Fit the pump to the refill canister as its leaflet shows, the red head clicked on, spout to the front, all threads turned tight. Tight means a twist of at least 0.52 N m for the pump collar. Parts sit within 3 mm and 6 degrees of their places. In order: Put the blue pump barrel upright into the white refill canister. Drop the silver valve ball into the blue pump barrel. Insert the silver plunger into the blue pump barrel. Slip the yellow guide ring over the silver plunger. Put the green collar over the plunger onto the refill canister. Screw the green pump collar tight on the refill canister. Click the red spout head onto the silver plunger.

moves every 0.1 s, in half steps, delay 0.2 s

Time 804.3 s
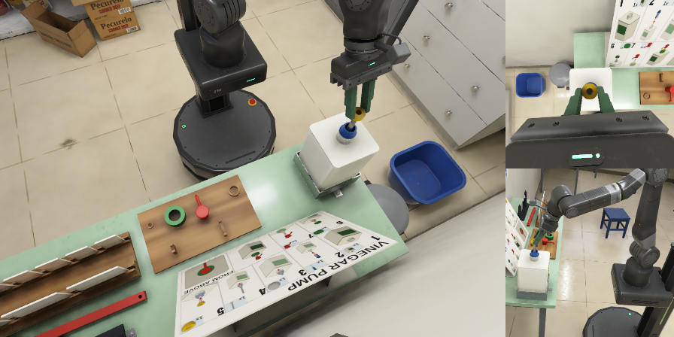C564 R560625342520591463411501454029e499538434

R500514500
R500528500
R500534500
R500530502
R498522502
R498514502
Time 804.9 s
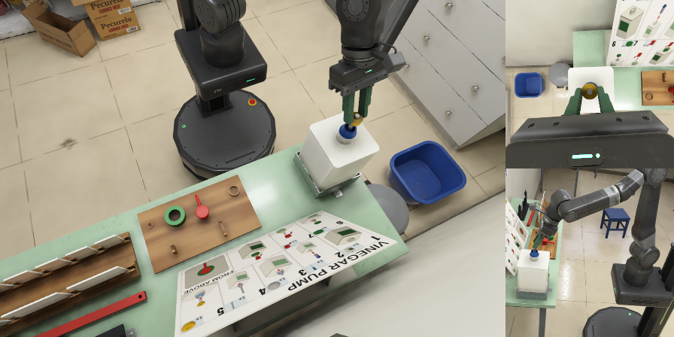C564 R560630342520591463411501454029e501539433

R500510500
R500508500
R498504502
R497502503
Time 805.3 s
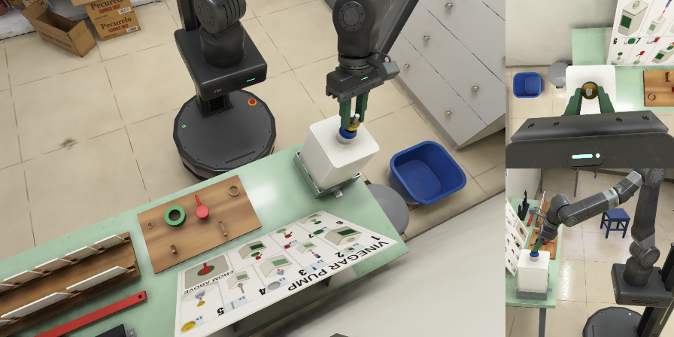C564 R560634342520591463411500454029e502539431

hold
R500500502
R498502500
hold
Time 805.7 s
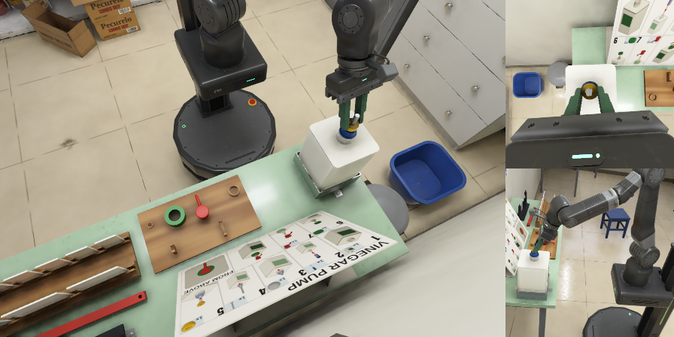C564 R560635342520591463411500454029e502539431

hold
R500498502
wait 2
R498502502
R498504502500500500515
R498504500
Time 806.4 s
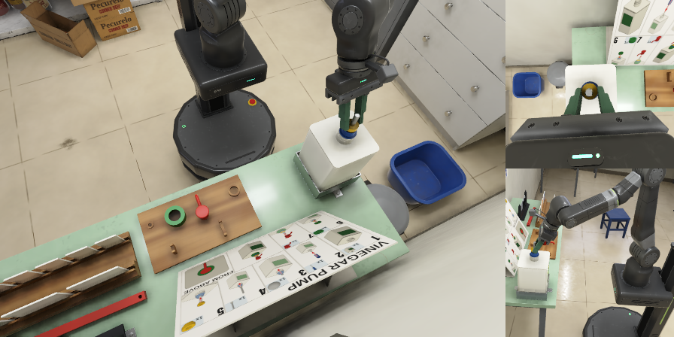C564 R560636342520591463411500454029e502539431

hold
hold
R500498502
hold
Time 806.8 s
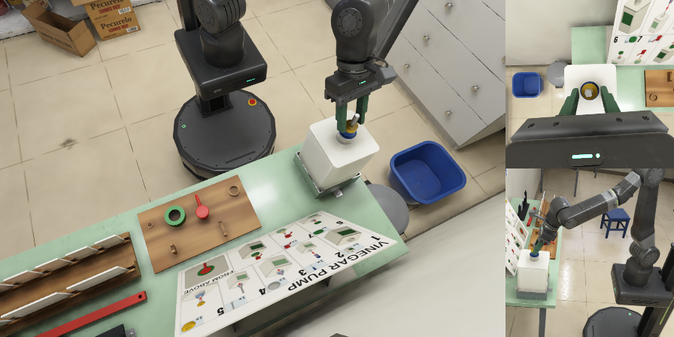C564 R560637342520591463411500454044e503540431

hold
hold
R493474511
R486446524500498500500
R478424532500496502500
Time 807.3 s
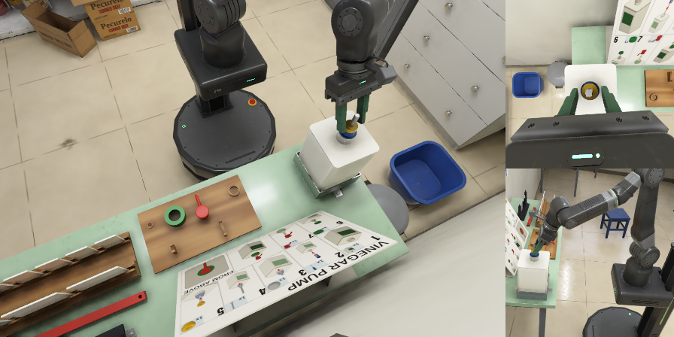C564 R560636342520591463411500454044e503540431

R474418535501494504503
R467432527503492505500
R458456515503490507504
R445486498505488507500
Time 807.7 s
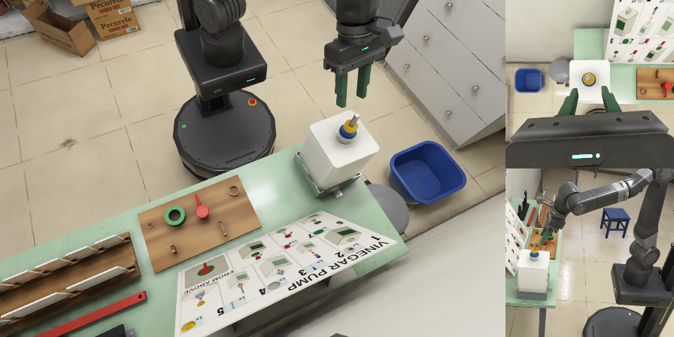C564 R555620349519591464413499451044e494537439

R436512483504486509500
R428536473504482511500
R421550468506480512504
R418556463506480512500
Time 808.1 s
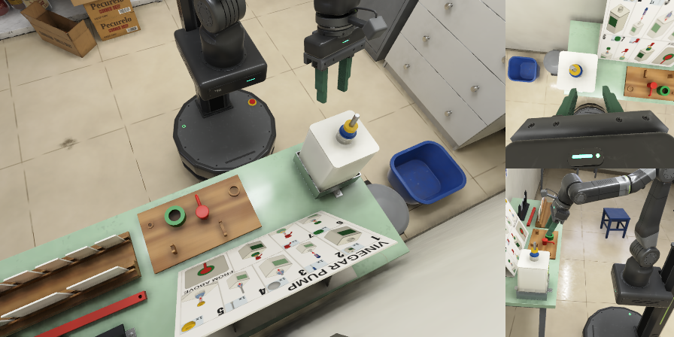C564 R545617348518593467418496444048e489536443

R420556463506480512500
R420556465506480512500
R420554465506480512505
R420554463506480510500
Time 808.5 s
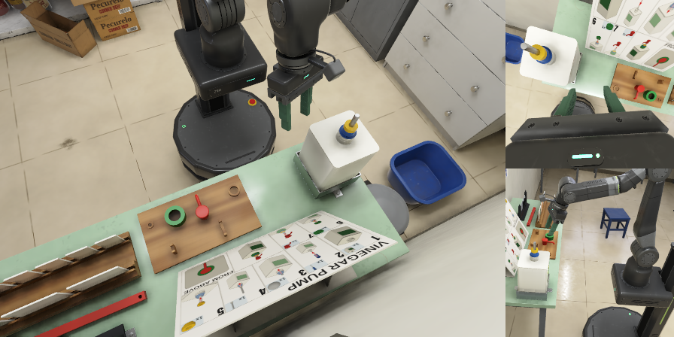C564 R527629340515596474428492431052e490537435

R420554463506478510500
R420554465508478510500
R420554465508480510504
R420554465506480510500
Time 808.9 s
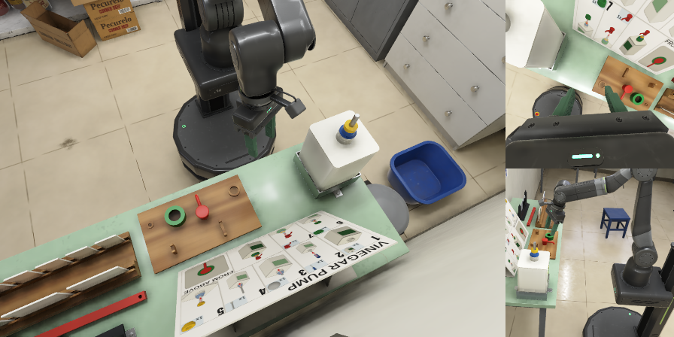C564 R507643331511598482443492418057e491540423

R420554465506478510500
R420554465506478508500
R420554465506478508504
R422552466508478508500
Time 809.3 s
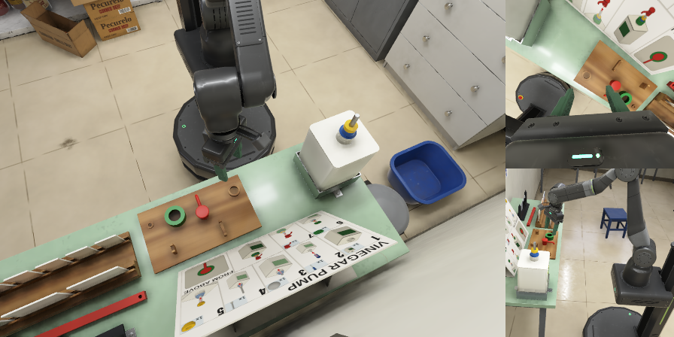C564 R491654324507599489456493411061e489545408

R422552466508480508500
R420554465507482506500
R422554466505482505500
R426556467503486505500
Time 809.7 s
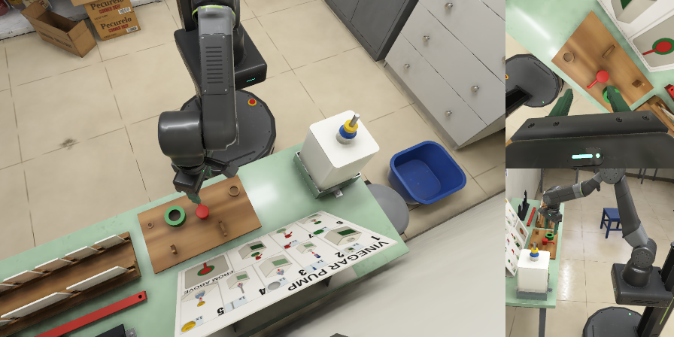C564 R471668314503600497473498404065e484554392

R433556470503492503503
R453550479
R476542490
R492522498
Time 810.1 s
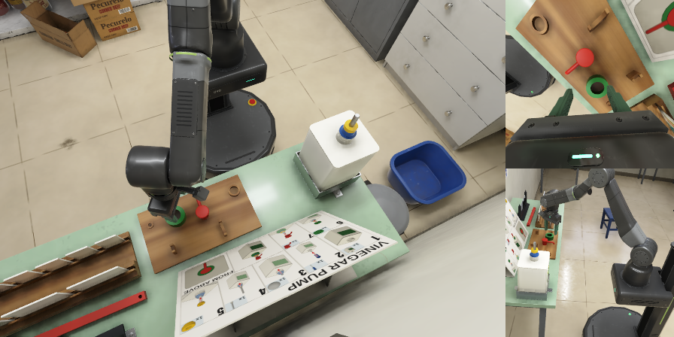C564 R455681307501600501482501402065e476564378

hold
hold
hold
hold
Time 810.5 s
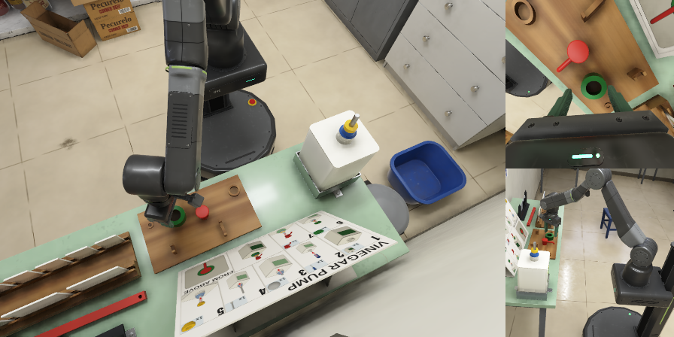C564 R454686306501600501482501402068e474568374

hold
hold
R503498503
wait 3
R499502496500498502500
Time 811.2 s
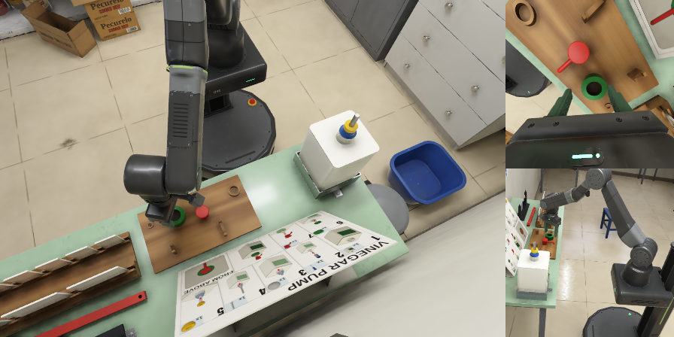C564 R454686306501600501482501402068e475568375

R498508489
R500516490498500502500
R499520496
R500522502
R500520502
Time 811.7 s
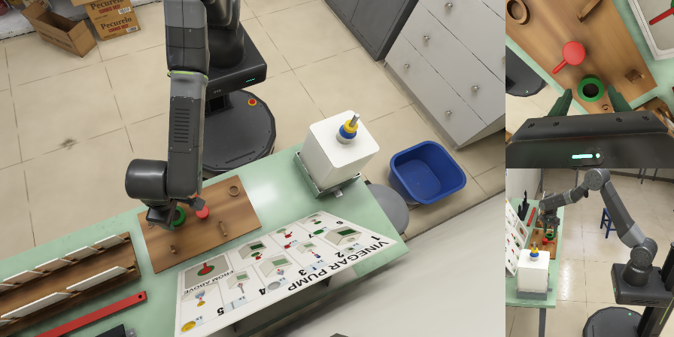C564 R454688304500600500483500402068e475570373

R502512502
R502504502
hold
R500500502500500500460
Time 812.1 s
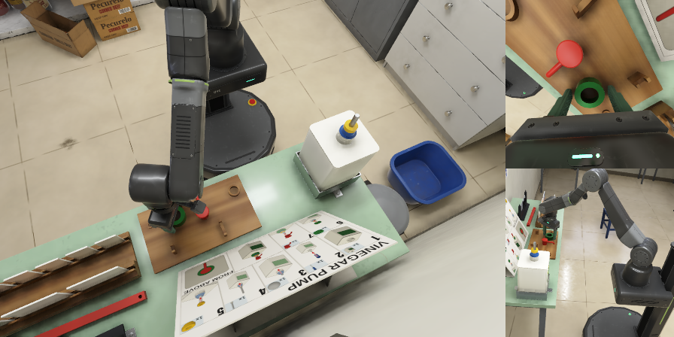C564 R453692304500600500483500402068e475572371

R500498502500500500460
R502498502500500500460
R502498502
hold
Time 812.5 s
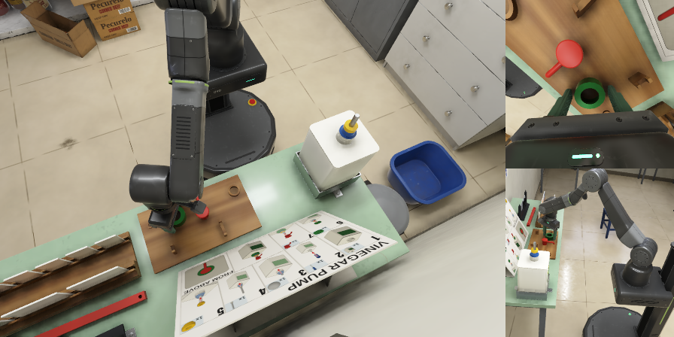C564 R453693304500600500483500402068e475572371

R500498502500500500460
R500498502500500500490
R502498502500500500490
R502498502500500500490
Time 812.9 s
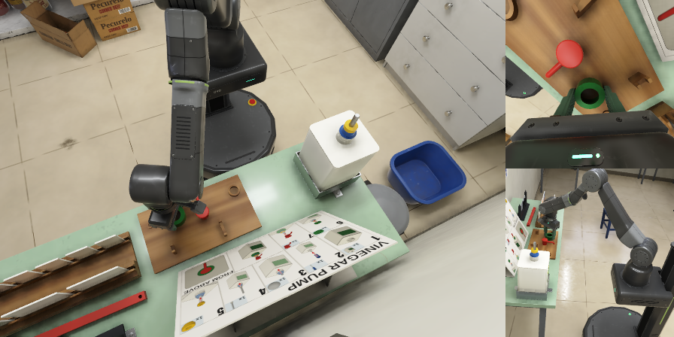C564 R453693304500600500483500402053e475573371

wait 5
R502468502
R502436502500498500500
R511410505500492500500
R523400509500482500500
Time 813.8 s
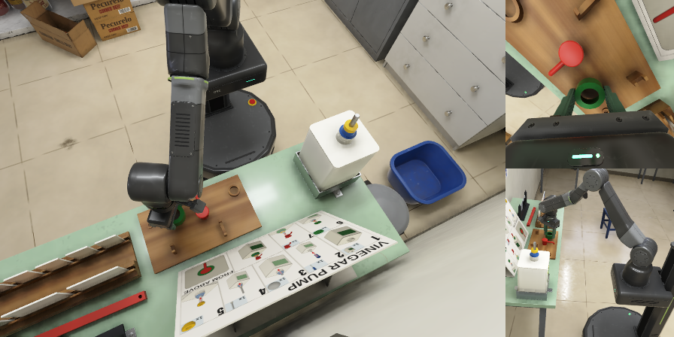C564 R454688304500600500483500402053e475571372

R538408515500472500500
R551424520500466500500
R559442522500464500500
R562452524500464500500
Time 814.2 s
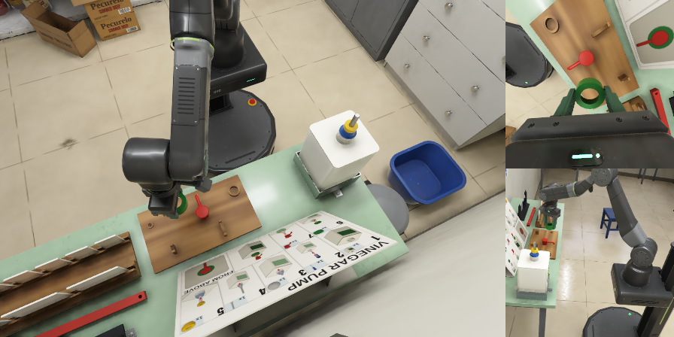C564 R460668306500600500499500400053e478561382

R564458525500464500500
R564458525500462500500
R564460525500462500500
R564460525500462500500
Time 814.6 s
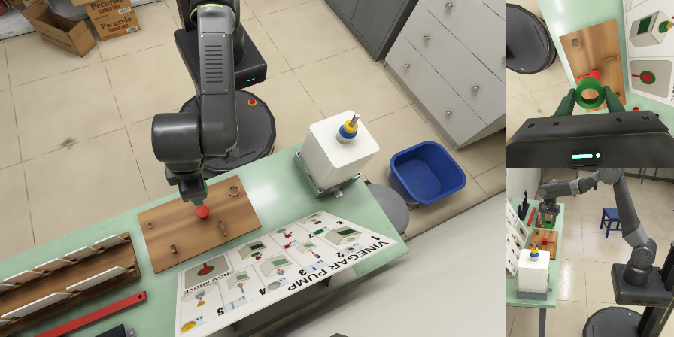C564 R474658311500600499527500404053e484554391

R564460525500464500500
R564460525500464498500
R564460525500462498500
R564460525500462500500
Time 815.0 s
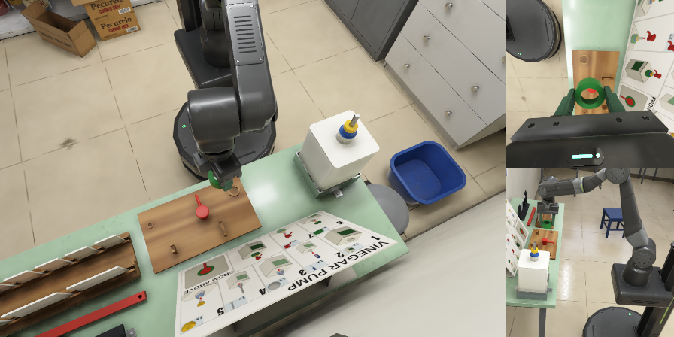C564 R488649316499600499554500416053e489550399

R564460525500464500500
R565460523500464500500
R564460525500464500500
R564460525500462498500
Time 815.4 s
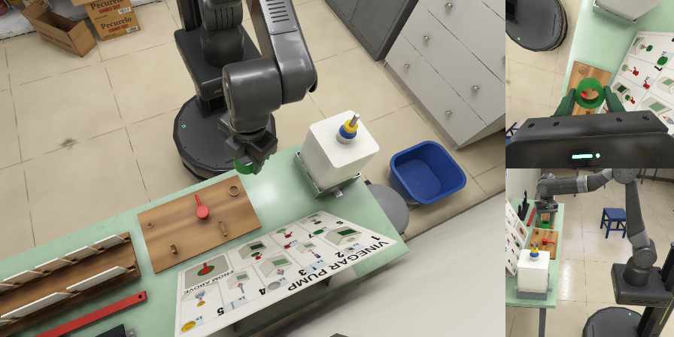C564 R502640321500600499576500435053e493546406

R564460525500462498500
R564460525500464500500
R562460524500464500500
R562460524500464500500
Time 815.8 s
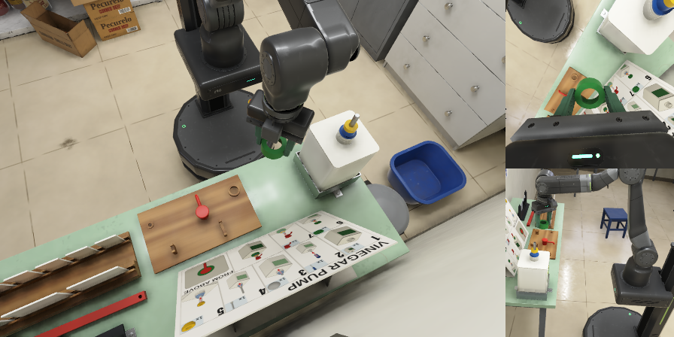C564 R515633326500600499590500456053e497544412

R562460524500462500500
R564460525500462498500
R562460524500464498500
R562460524500464500500
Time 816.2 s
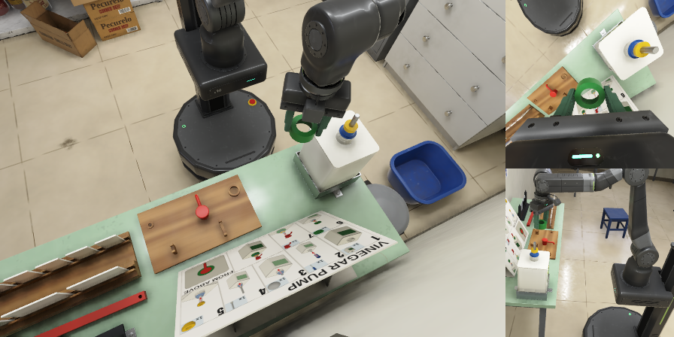C564 R531623331500600499599500487053e500543416

R562460524500462500500
R564462525500462498500
R564468525500464498500
R562478524500468500500
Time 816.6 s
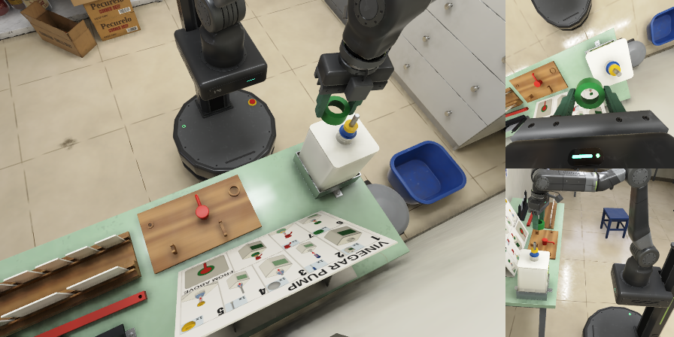C564 R545614336500600499599500516053e504543419

R551502520500472500500
R538530515500476500500
R523562509500480498500
R511584507500484498500
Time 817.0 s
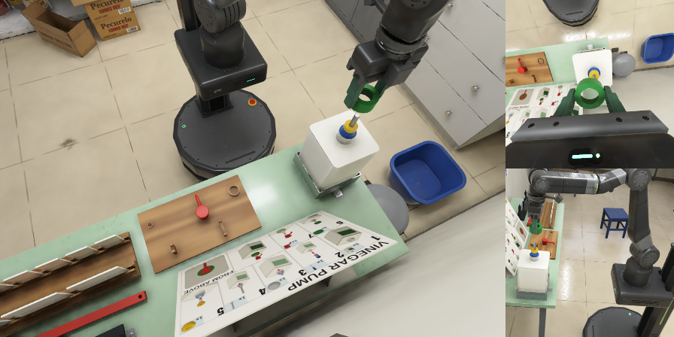C564 R557612340500600500593500537053e509544420

R502582502500490500500
R498568502
R498550502
R497534503
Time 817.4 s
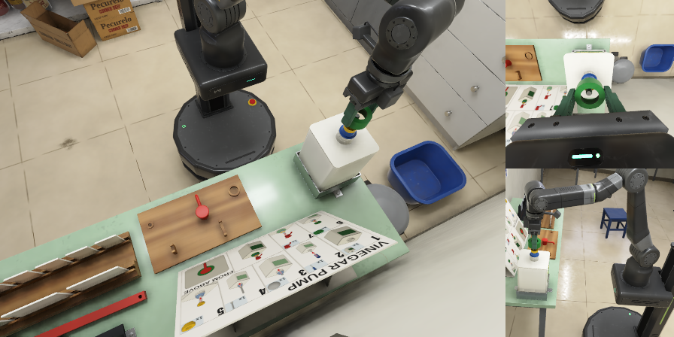C564 R561630342500600500587500548053e512546417

R498518502
hold
hold
hold
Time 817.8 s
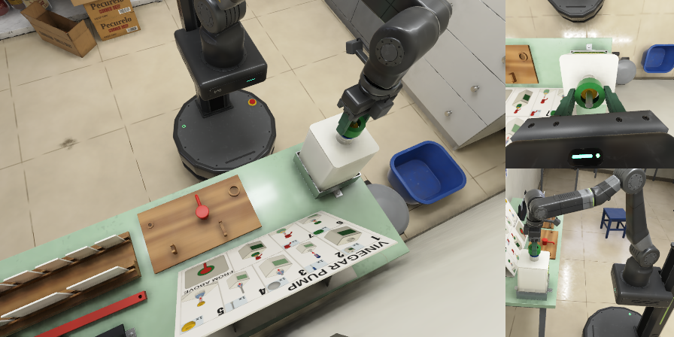C564 R560637342500600500588500548053e514547416

hold
hold
R496498501
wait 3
R500500502
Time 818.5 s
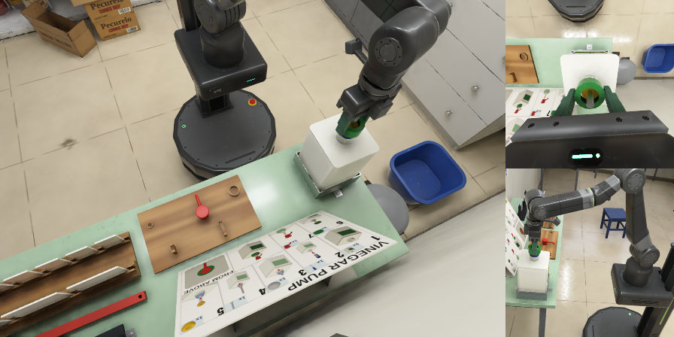C564 R560637342501600500588500548053e514547416

R500504502
R498508502
R498508502
R498508502
R500506502
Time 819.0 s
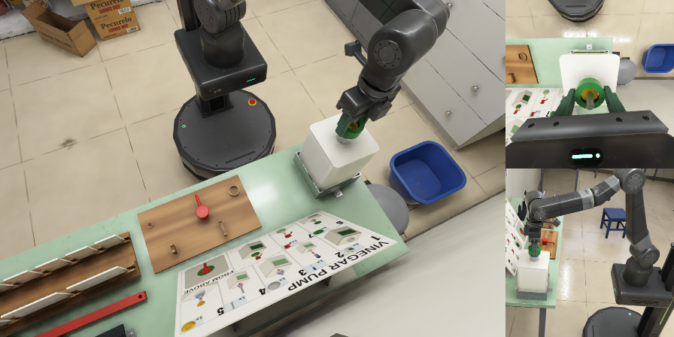C564 R560638342501600500588500548053e514547416

R500506502
R500506502
R498506502
R498506502
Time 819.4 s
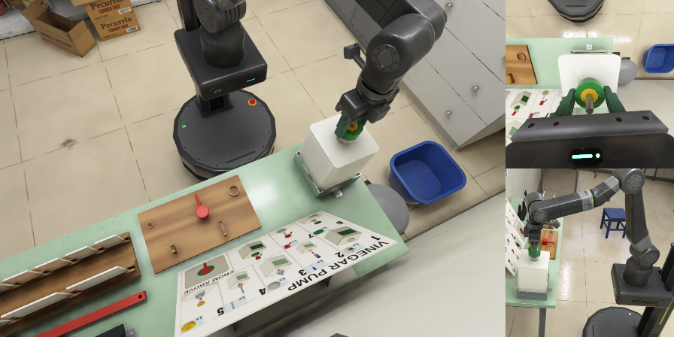C564 R560640342500600500588500548053e514547415

R498506500
R498508500
R498506502
R500502502
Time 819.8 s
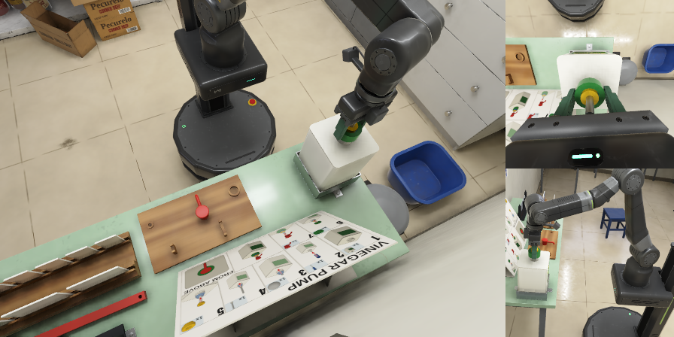C564 R560642341501600500588500548053e515548415

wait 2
R500502502500542500500
R500502502500586500500
R500502502500600500500
R500502502500602500500
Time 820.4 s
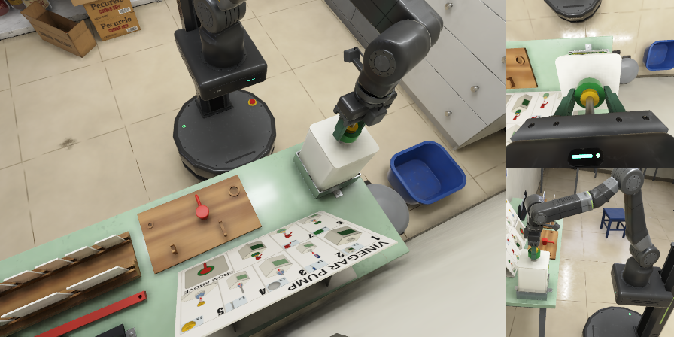C564 R560642341501600500590499544053e515548414

R500502502500602500500
R500502502500602498500
R500502502500602498500
R500502502500604498500
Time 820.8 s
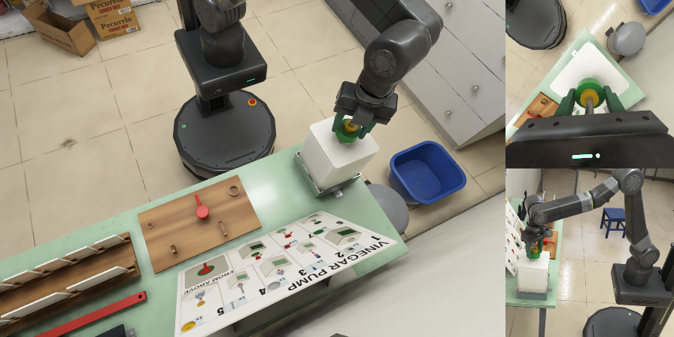C564 R560642341500600500596500471053e515548415

R500502502500604498500
R500502502500602498500
R500502502500602498500
R500502502500602498500
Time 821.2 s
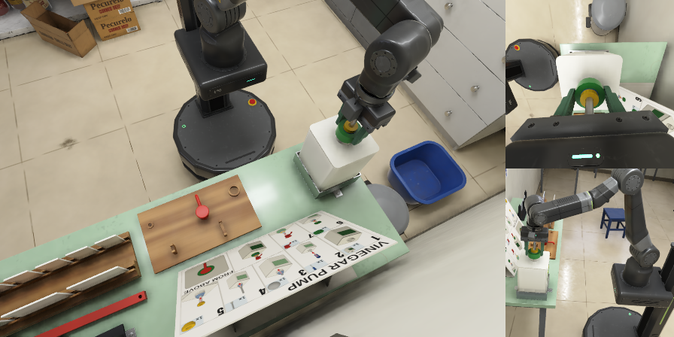C564 R560642341500600500539500408053e515548414

R497502503500602498500
R497502503500604498500
R500502502500604498500
R500502502502602498500
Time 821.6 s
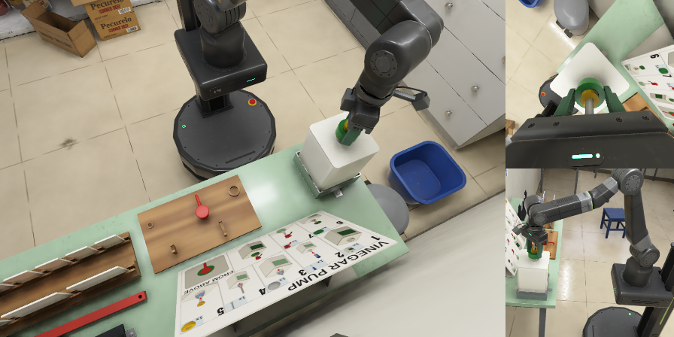C564 R560642341500600500463500407053e515548414

R499502504500602498500
R499502504500602498500
R500502502500602498500
R500502502500602498500
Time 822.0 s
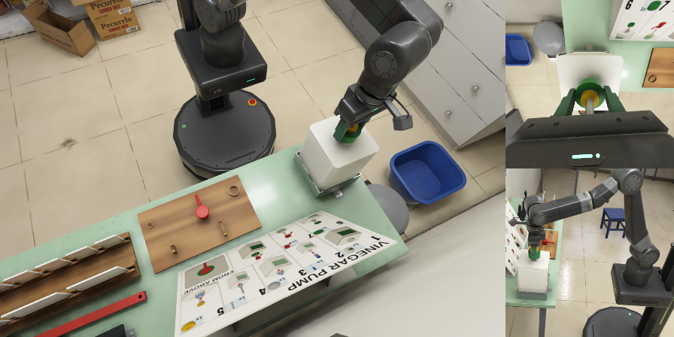C564 R560643341500600500408500460053e515548414

R497502503500604498500
R497502503500604498500
R500502502500602498500
R500502502500602498500
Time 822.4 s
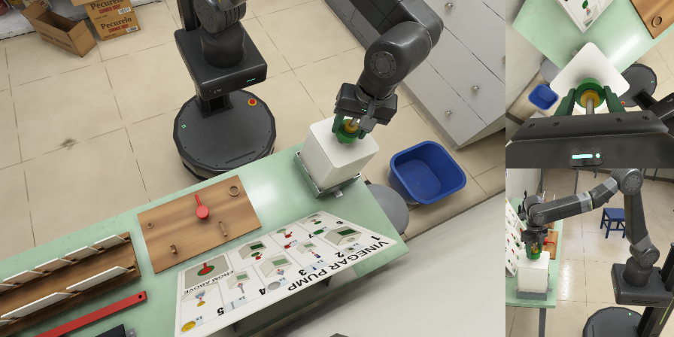C564 R560643341500600500407500536053e515548414

R500502502500602498500
R500502502500602498500
R500502502498602498500
R500502502498602498500
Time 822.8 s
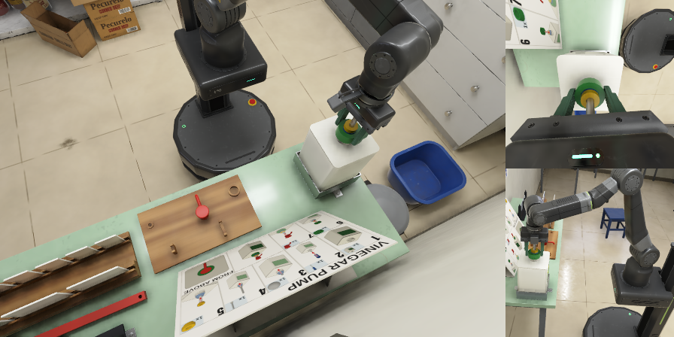C564 R560643341500600501450500587053e515548414

R500502502498602498500
R500502502498596498511
R498502502500560500500
hold
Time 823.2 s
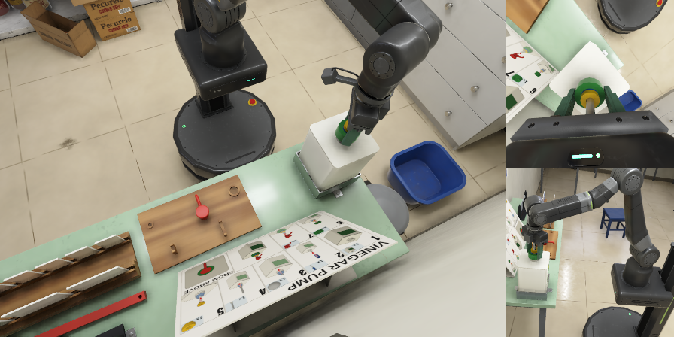C564 R560643341501600500525499597053e515548414

R498500502498504500500
hold
hold
R500500502500492500500
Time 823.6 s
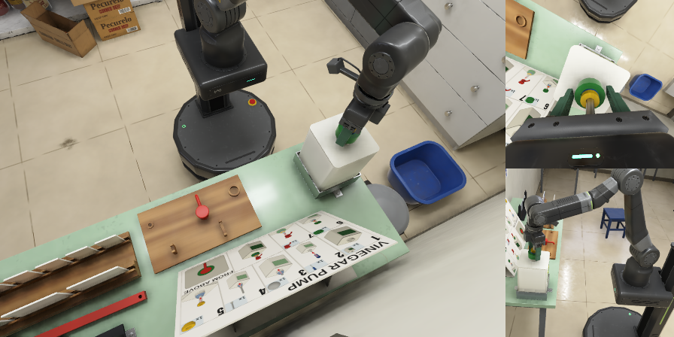C564 R560643341501600500558500581064e515548414

R500500502500456500500
R500498502500418500500
R498498502500402500500
R498498502500400500500
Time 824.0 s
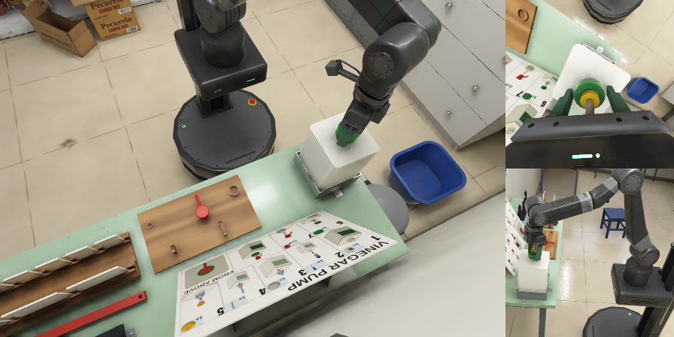C564 R560643342501600500552500585064e515548414

R498498502500398500500
R498498502500398500500
R498498502498398500500
R500498502498398500500
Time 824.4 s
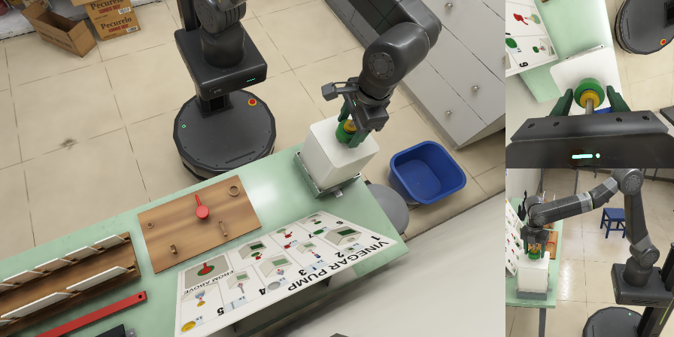C564 R560643342501600500471500596064e515548414

R500498502500398500500
R498500502500400500500
R498500500500400500500
R498498502500398500500
